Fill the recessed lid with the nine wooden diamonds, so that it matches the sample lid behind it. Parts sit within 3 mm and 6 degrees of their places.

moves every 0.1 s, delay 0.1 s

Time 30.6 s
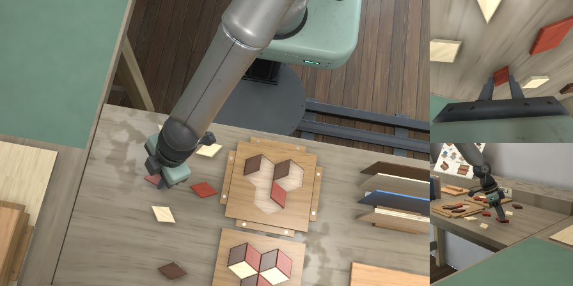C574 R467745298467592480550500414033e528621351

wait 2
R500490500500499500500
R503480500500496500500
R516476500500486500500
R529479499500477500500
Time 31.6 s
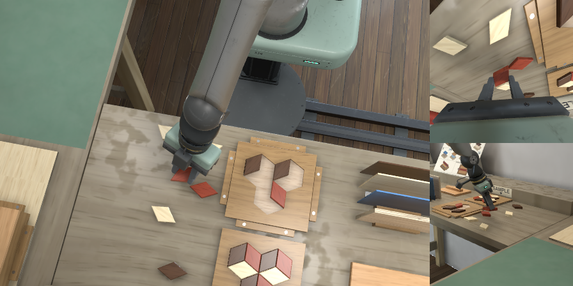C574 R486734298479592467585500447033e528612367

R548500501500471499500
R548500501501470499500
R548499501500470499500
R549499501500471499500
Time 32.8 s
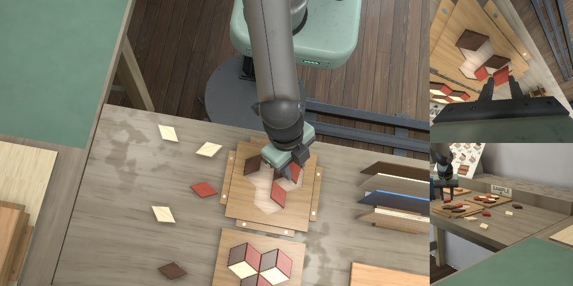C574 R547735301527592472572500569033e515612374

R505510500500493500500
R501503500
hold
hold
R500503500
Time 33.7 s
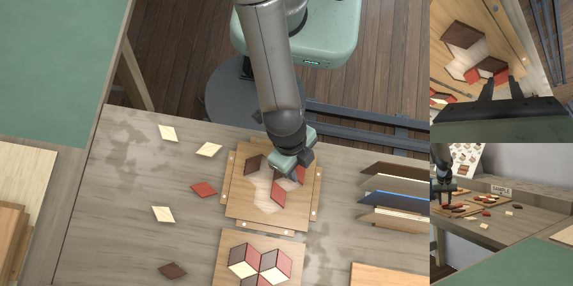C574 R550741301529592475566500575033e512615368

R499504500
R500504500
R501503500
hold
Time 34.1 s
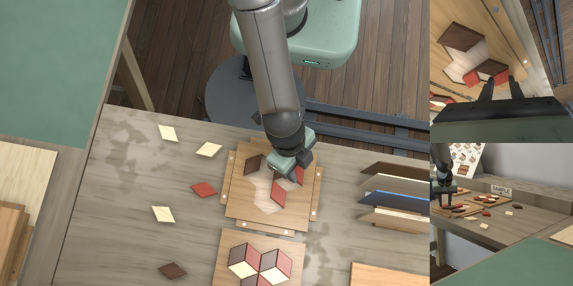C574 R550743301529592475566500575033e511616366

hold
R500501500500500500510
hold
hold
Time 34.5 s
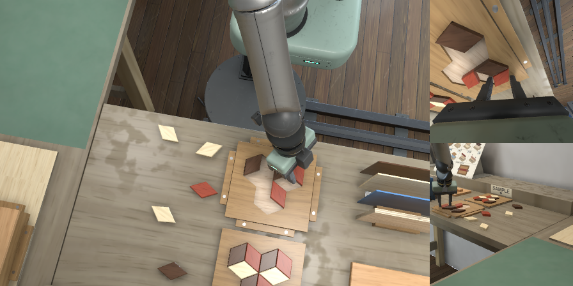C574 R550743301529592475566500575043e511617366

hold
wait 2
R499489501
R494480502500502500507
R476481507500506500500
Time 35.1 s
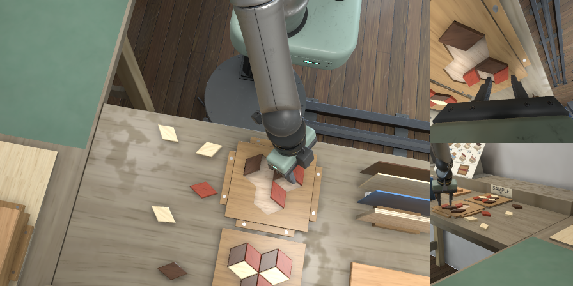C574 R549740301529592475566500575047e511616367

R458488512500509500500
R448494516500510500500
R446499517500510500500
R445502517501510500500
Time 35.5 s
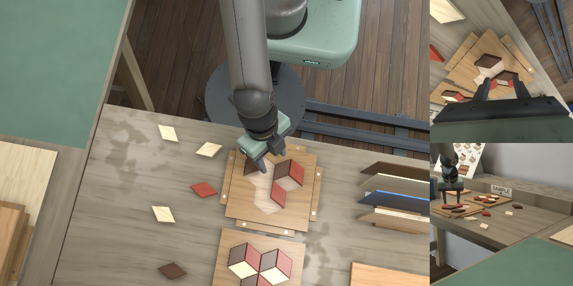C574 R531735307525592471576500565050e508612380

R444502518501511500500
R444501517500511500500
R444501517500511500500
R444501517500511501500
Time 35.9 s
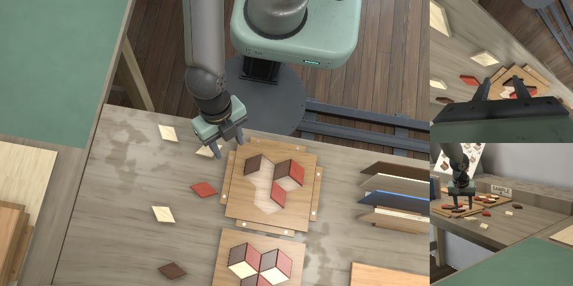C574 R506736315520592467585500552050e501612391

R445502518501511501500
R446502517501510500500
R449503516500510500500
R462506512500508501500
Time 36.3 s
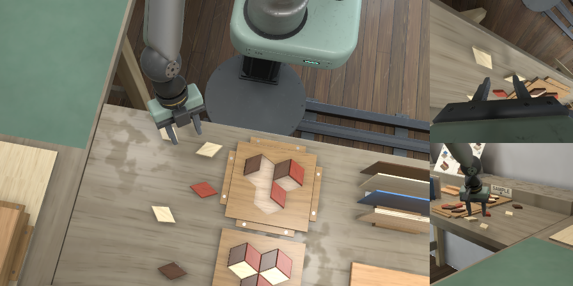C574 R482737322515593465592499538050e495614398

R477508507500505501500
R490506503
R497502501
hold
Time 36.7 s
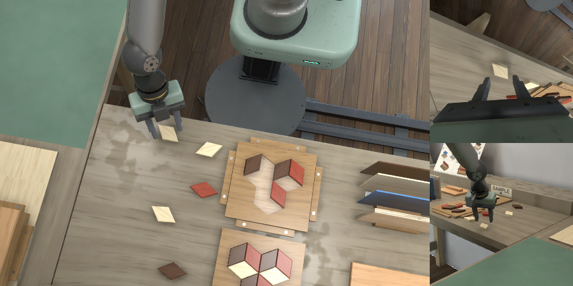C574 R473739325512593464595500532050e491617401

hold
R500506500
R500512499501500500500
R501512499
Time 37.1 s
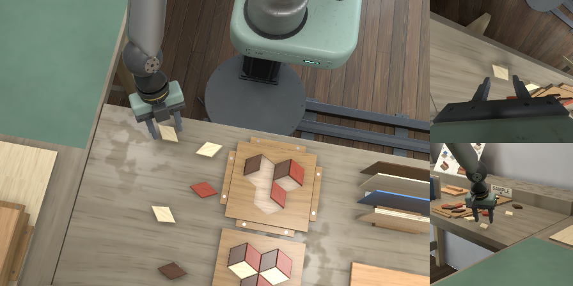C574 R473741325512593464595500532050e490617400

R501508500
R500505500
R500504500
hold
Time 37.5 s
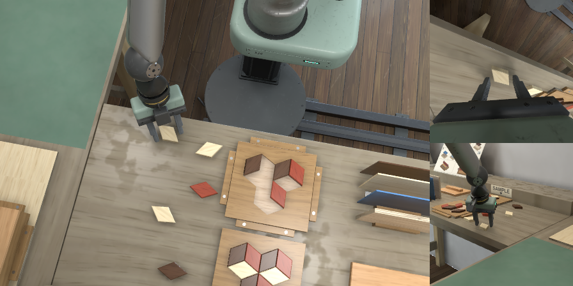C574 R473744325512593465595500532050e487619398

R500500500
hold
hold
R500500500500500500472
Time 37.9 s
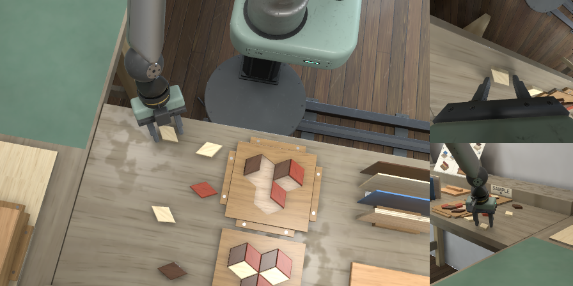C574 R473745325512593465595500532050e487619398

hold
hold
hold
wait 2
R500490500
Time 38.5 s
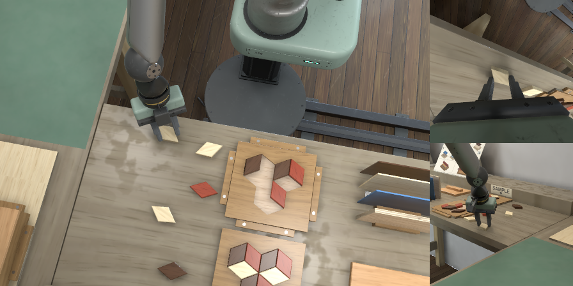C574 R473745325512593465595500532033e487619398

R503480499500498500500
R517476492500494500500
R531479484500490500500
R542487478500488500500
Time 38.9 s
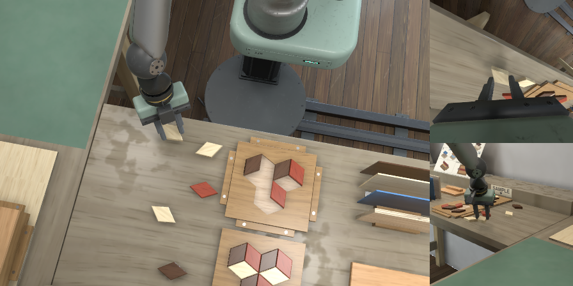C574 R478736322514593466593500538033e492616399

R548495476500487499500
R551499475500487499500
R551500475500487500500
R550499475500487500500
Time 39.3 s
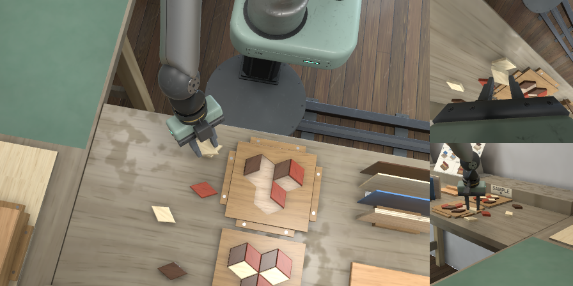C574 R499734312521593470583500555033e497614392

R549499475500487500500
R548500476499487500500
R545503477499488500500
R531509485500492499500
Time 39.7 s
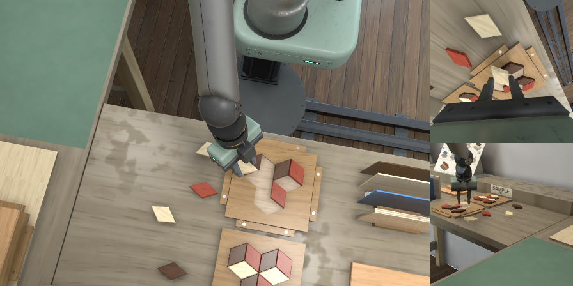C574 R521734301526593474571500571033e501615381

R515514492500495499500
R504510497
R501503499
hold
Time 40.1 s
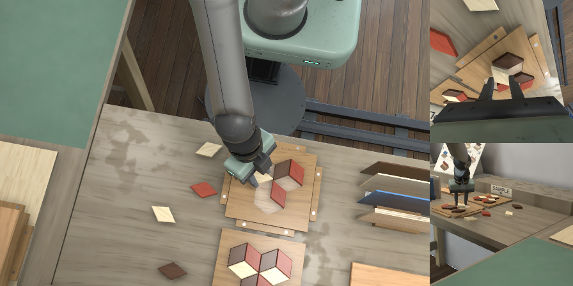C574 R527738297528593476566500575033e500618373

hold
R501504500500499501500
R501507500
R501507500
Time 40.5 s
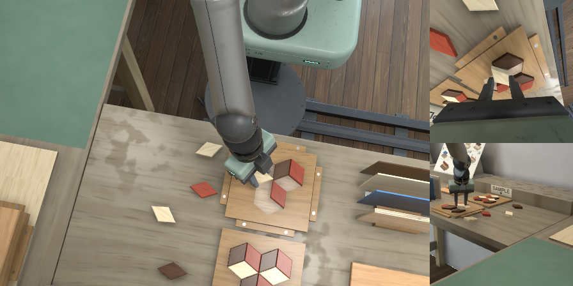C574 R527739297528593476565500576033e500618373

R500506500
R500505500
R500504500
R500503500
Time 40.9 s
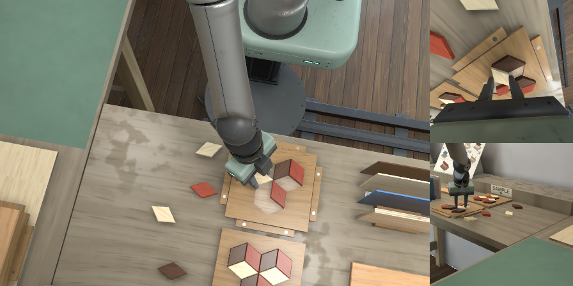C574 R528742297528593476565500576033e499620371

R499503500
R499502500
hold
hold
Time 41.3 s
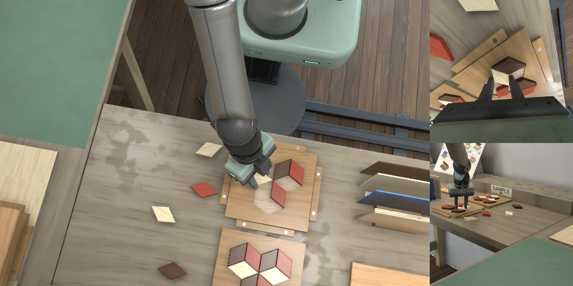C574 R527743297528593476565500576033e499620370

R500500500501500500510
hold
R500501500500500500500
hold
hold
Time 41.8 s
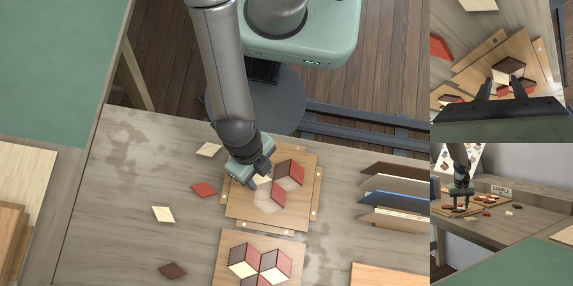C574 R527743297528593476565500576043e499620370

hold
R499491500
R496483499500500500507
R484482496500501500500
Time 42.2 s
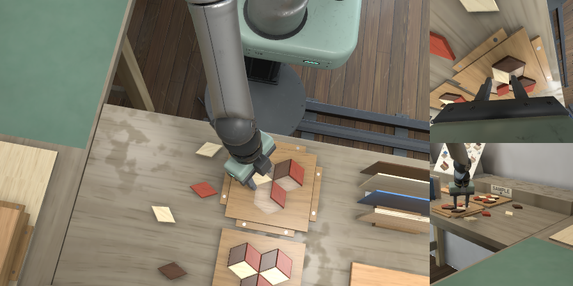C574 R527740297528593476565500576043e499620371

R469486493500502500500
R458493490500502499500
R453499489499502499500
R453503489499503500500
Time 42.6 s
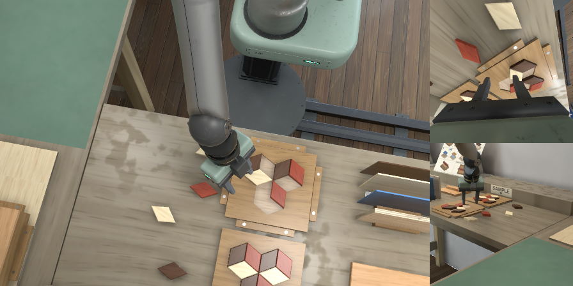C574 R513736294528593475567500574050e495620376

R458504491
R470507493500501500500
R482510497500501500500
R493506499
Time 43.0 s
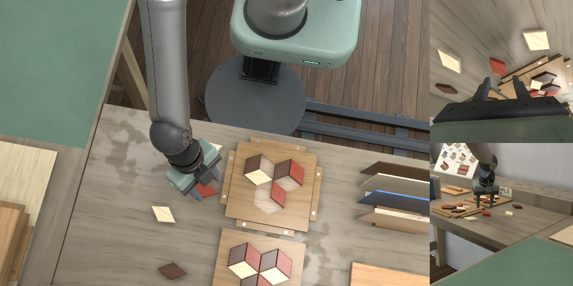C574 R496738291527593474569500572050e487625376

hold
R500500499
hold
R500501500
R500505501
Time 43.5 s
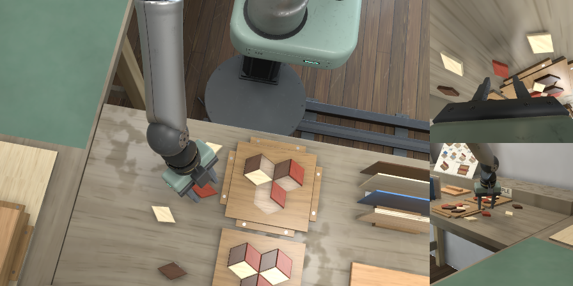C574 R496739290527593474569500572050e485627375

R501509500
R501510500
R500508500
R500505500
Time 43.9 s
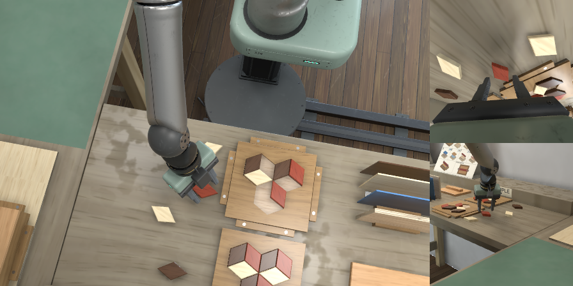C574 R496742291527593474569500572050e484628374

R500503500
hold
hold
hold
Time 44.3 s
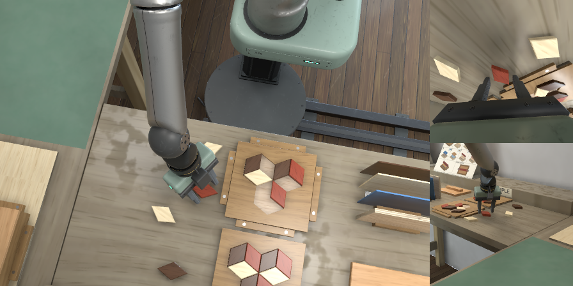C574 R496744291527593474569500572050e484629373

R500500500500500500472
hold
hold
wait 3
R501490500500502500500
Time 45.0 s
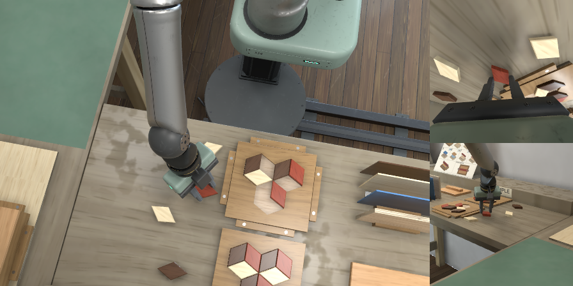C574 R496744291527593474569500572033e484629373

R503480501500505500500
R514476505500514500500
R526479508500523500500
R536487512500528500500
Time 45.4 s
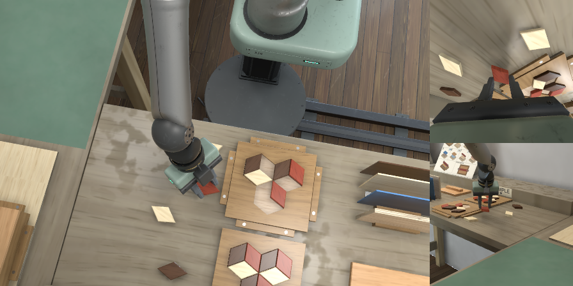C574 R498737291524593471577500564033e490623376

R539495514500529500500
R539498515500528500500
R538499514501526500500
R532500512501522500500
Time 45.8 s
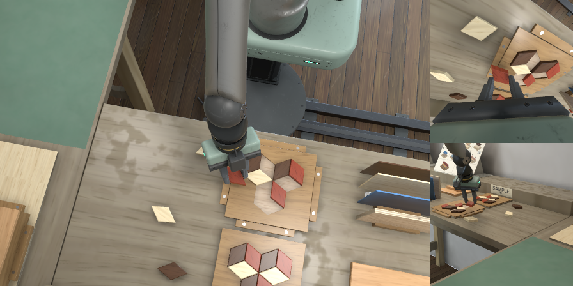C574 R515733297509593463597500526033e513611378

R525501509500517500500e533493502
R521501508500515500500e526496502
R519502508500515499500
R515507506500513500500
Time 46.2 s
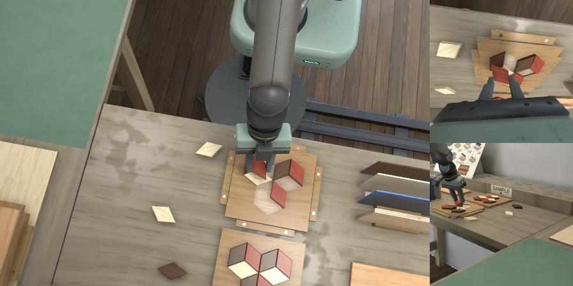C574 R527734302499593463600500497033e530607378

R509513504500511500500
R505511501500507500500
hold
hold
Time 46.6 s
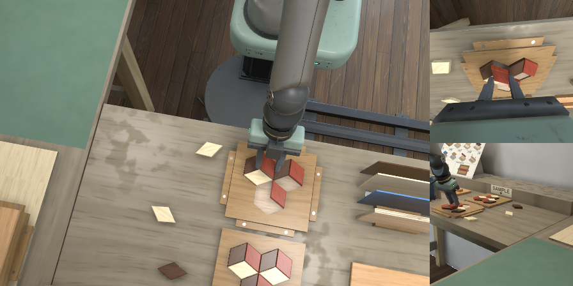C574 R531738303493593463598500481033e540608375

R500500500
hold
R500503500
R500506500
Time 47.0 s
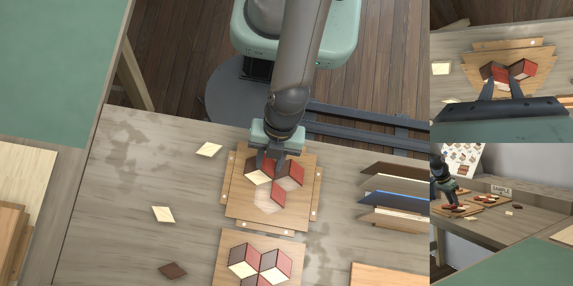C574 R531738303493593463598500481033e540608375

R500507500
R500506500
R500505500500501500500
R500504500
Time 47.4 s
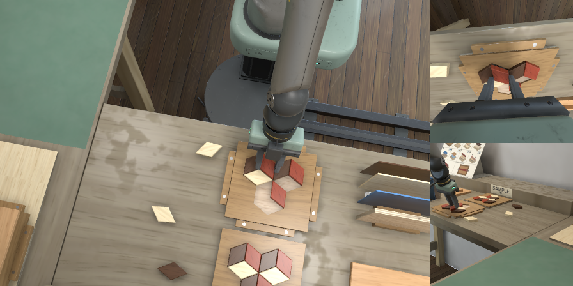C574 R531741303493593463598500481033e541609372

hold
hold
hold
R500500500500500500510
hold
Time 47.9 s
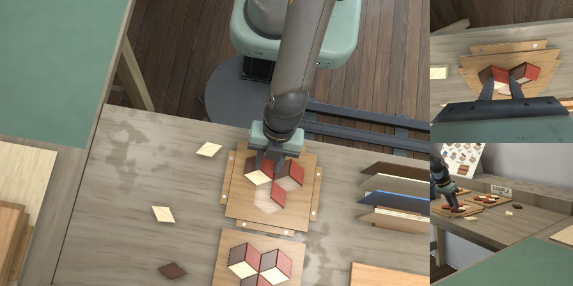C574 R531741303492593463598500480033e541609371

hold
hold
hold
hold
R499491500500501500500
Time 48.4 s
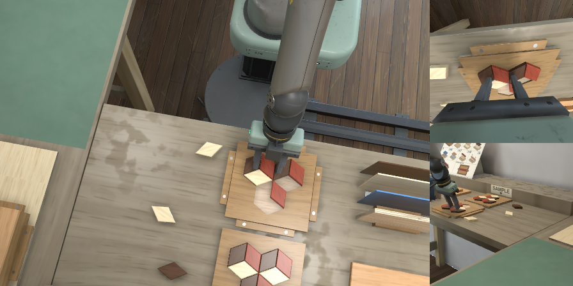C574 R531741303492593463598500480043e541609371

R495482501500503500507
R480482507500510500500
R464487512500518500500
R453494515500522500500
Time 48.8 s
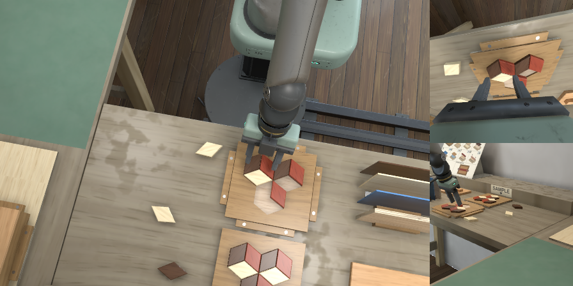C574 R525735305488593464595500470050e540607377

R449500517500523500500
R449503517500522500500
R453505515500521500500
R468510510500516501500
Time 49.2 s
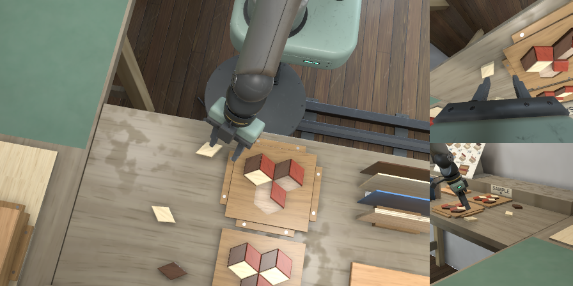C574 R504735313478593470580499440050e539606379

R483514505500510501500
R494509502
R498503501
R501501500500500500500
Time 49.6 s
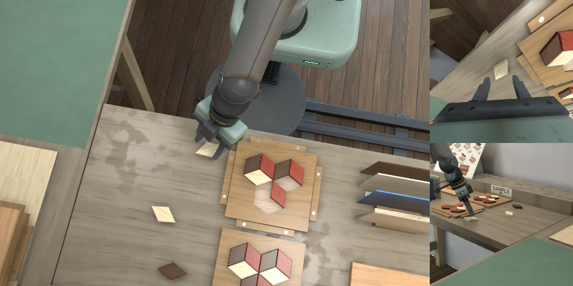C574 R497739315474593473571500430050e539609373

hold
hold
R500505500
R500511500
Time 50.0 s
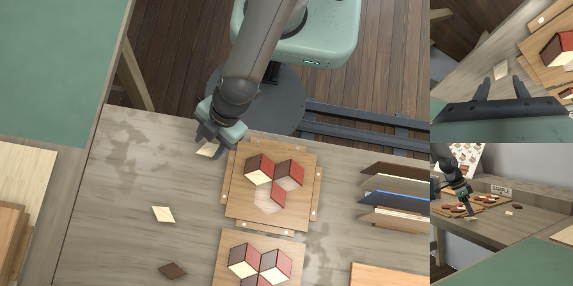C574 R497739315474593473571500430050e539609372

R500512500
R500509500
R500506500
hold
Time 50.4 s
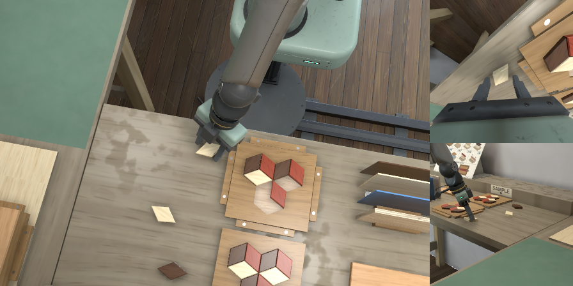C574 R497744315474593473571500430050e539611367

R500501500
hold
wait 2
R500500500500500500472
hold
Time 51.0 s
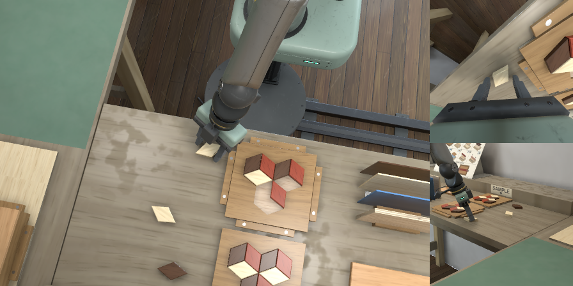C574 R497745315474593473571500430050e539611366

hold
hold
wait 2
R501490500
R503480498500502500500
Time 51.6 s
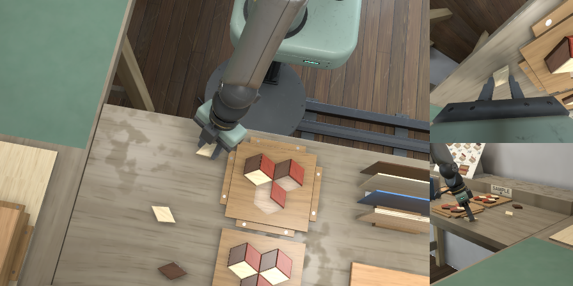C574 R497745315474593473571500430033e539611366

R513476488500507500500
R525479475500511500500e521498505
R534487466500513500500e526505492
R537495463500514500500e529511481
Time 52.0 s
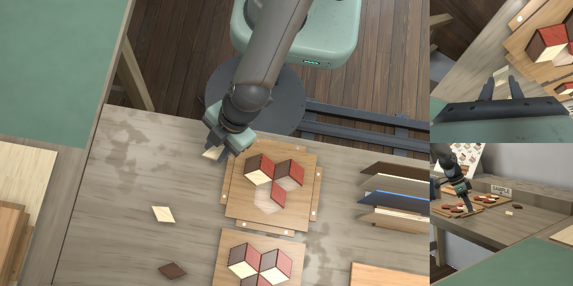C574 R503735310471593475564500423033e544609373

R539499461500514500500
R539499461500513500500
R538501462500513500500
R536503465500513500500
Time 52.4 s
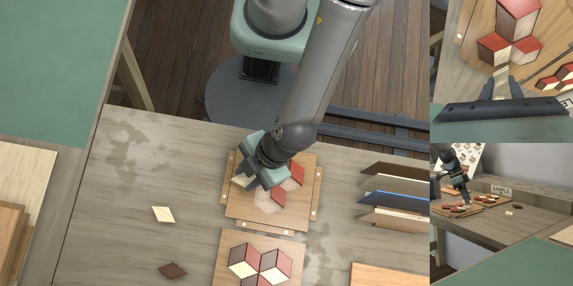C574 R519734293467593482547500412033e557614363

R525509476500509500500
R512514488500505500500
R503510496499503500500
hold
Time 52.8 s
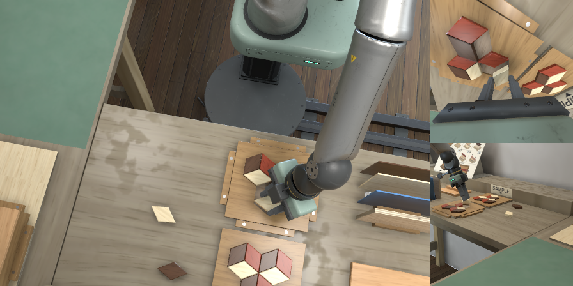C574 R530737282464593488533501406033e566622354

R500500501
hold
R500501500
R500504500
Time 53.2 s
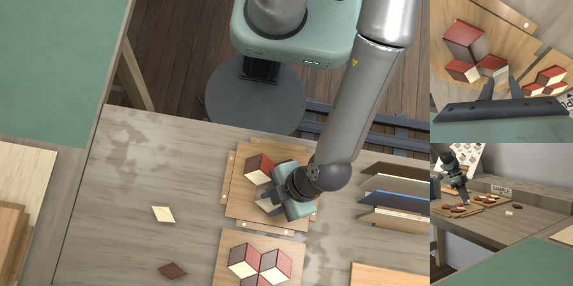C574 R531738282464592488532500405033e566623354

R501507500
R501507500
R500506501
R499505500
